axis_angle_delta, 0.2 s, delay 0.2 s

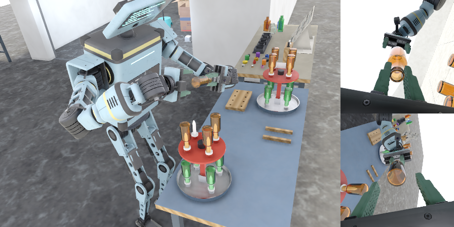R 490 -168 516, 0 93 -36, -1 36 93, 66. L 495 -35 463, 0 -94 35, -1 -35 -94, 22. Base. Camera 1043 -931 995, -55 64 -54, 80 59 -11

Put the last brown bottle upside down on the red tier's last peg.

right position: 0.0 0.3 0.0; rotation: 1.00 -0.02 -0.03 1.0
left position: -0.1 0.0 0.1; rotation: 0.36 -0.42 -0.83 0.1; gripper: 0.0
base: 0.0 0.0 0.0
